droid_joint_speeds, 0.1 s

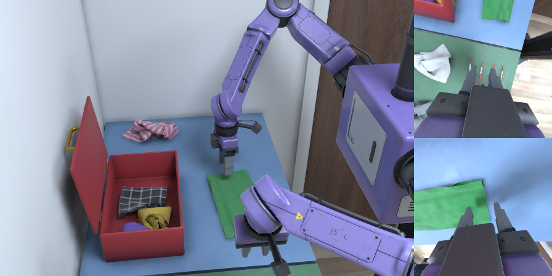R joints 135 38 29 118 -52 -59 61, 437 -213 42, 0 2 -100, 14 -99 -2, 49. L joints 142 72 46 118 -31 -89 -24, 431 246 188, 1 -37 -93, -100 -3 0, 30. Torso joints 671. Base. Camera 560 856 890, -5 -82 -57, -100 7 -2

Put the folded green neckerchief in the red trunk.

[-0.15, -0.02, -0.05, -0.03, -0.14, 0.19, -0.02, 0.48, 0.00, -0.01, 0.00, 0.00, 0.00, 0.00, 0.00, 0.68, 0.000, 0.000, 0.000, 0.00]
